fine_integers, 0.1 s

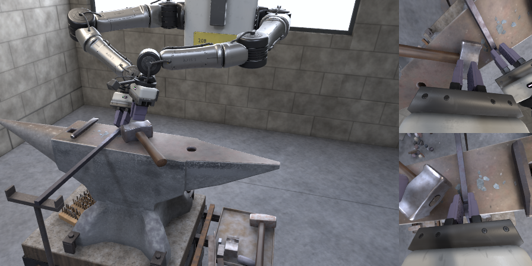R 549 -232 445, 71 -1 -71, -1 -100 0, 14. L 589 -149 503, 17 -19 -97, -74 -67 0, 13. Base. Camera 1429 252 914, -87 -20 -45, -25 97 4
54935,-23178,44470,29012,-165,12004,1373,58854,-14887,50339,27546,-12131,3611,1289,0,0,0

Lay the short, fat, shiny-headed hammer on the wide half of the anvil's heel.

54918,-23194,44445,29022,-150,12033,28,58834,-14897,50336,27546,-12124,3607,4839,2,4,-1
